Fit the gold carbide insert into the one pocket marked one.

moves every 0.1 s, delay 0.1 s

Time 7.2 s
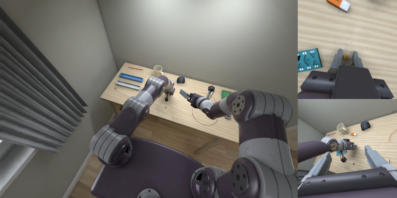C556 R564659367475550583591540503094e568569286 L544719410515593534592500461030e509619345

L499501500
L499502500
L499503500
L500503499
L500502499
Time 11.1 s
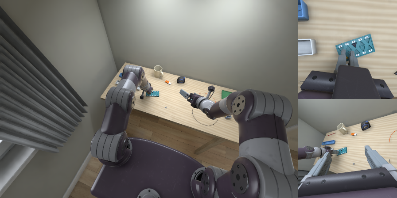C556 R564659367475550582591540503094e569569286 L501717412519593532585501447012e482607353

hold
L500500499500500500500
hold
hold
L500500498
hold
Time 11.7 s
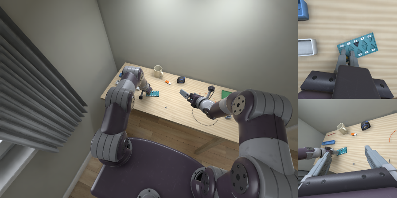C556 R564659367475551583591540503094e568569286 L500718412519593532585501447012e482608353

hold
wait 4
L501498498
hold
L500499499
hold
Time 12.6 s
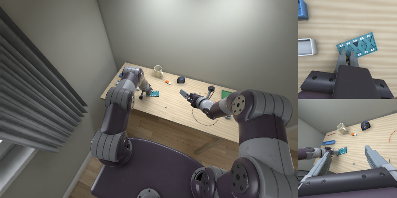C556 R564659367475550583591540503094e568569286 L500718411519593532585501447012e482608353

hold
L499500498
L499502498500501499500
L499502499
L500501500
L500501500
